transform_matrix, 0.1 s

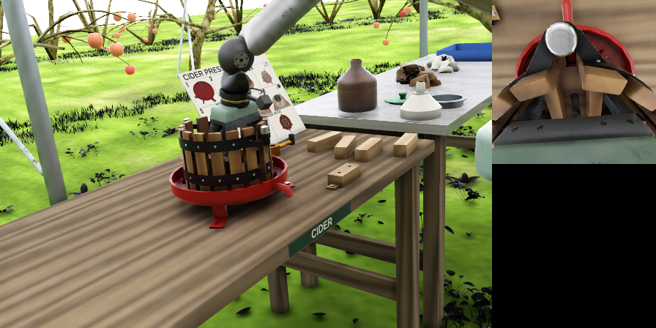R 625 292 117, 18 -1 -98, 0 100 -1, 106. Base. Camera -138 1097 445, 64 -71 -30, -76 -64 -10
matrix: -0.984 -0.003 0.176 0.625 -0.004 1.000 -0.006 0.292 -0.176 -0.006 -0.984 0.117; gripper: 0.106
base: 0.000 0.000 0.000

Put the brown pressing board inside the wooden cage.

matrix: -0.984 -0.003 0.180 0.625 -0.004 1.000 -0.005 0.292 -0.180 -0.006 -0.984 0.104; gripper: 0.096
